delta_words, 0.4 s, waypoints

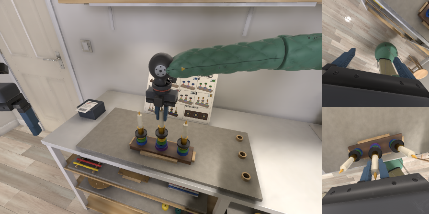R 5 371 487, 0 100 0, 95 0 -31, 19. L -375 259 283, 0 100 0, 100 0 4, 110. Camera 585, 0 55 83, 100 0 0

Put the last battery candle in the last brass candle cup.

R down 8 tipaway 0 close 19 L right 0
